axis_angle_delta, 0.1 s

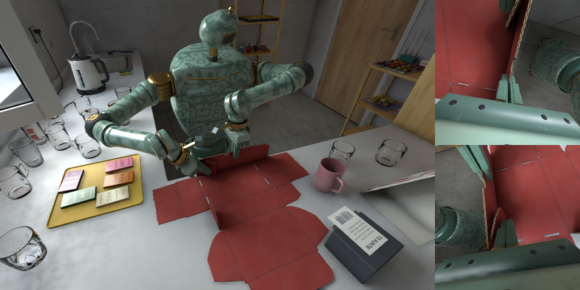R 539 -158 845, -3 66 -75, 100 3 0, 0. L 508 -34 861, 2 0 -100, -100 -2 -2, 3. Base. Camera 1051 -296 1369, -75 26 -61, 33 94 -1

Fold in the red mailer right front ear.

right position: 1.8 -2.6 2.3; rotation: -1.00 -0.05 0.00 7.3; gripper: 0.5
left position: -0.1 0.1 -1.1; rotation: 0.17 0.77 -0.61 1.2; gripper: 0.0
base: 0.0 0.0 0.0
